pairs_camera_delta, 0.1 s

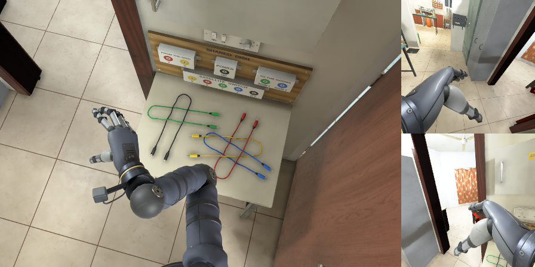R -251 6 892, -73 -18 66, 13 -98 -12, 96, tips 15 -12 123, 21 106 124, 4 106 125, -13 107 122, -28 104 102. L -574 439 877, 10 -49 87, 99 15 -2, 96, tips 15 12 123, 21 -106 124, 4 -106 125, -13 -107 122, -28 -104 102. Base. Camera 1368, 0 -31 -95

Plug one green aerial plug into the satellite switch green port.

R: position x=+0 y=-2 z=+1 rotation rx=-0.1 ry=+0.0 rz=+0.0 | L: position x=+0 y=-2 z=+1 rotation rx=-0.1 ry=+0.0 rz=+0.0 | base forward=+2 left=+0 turn_left=+0.0
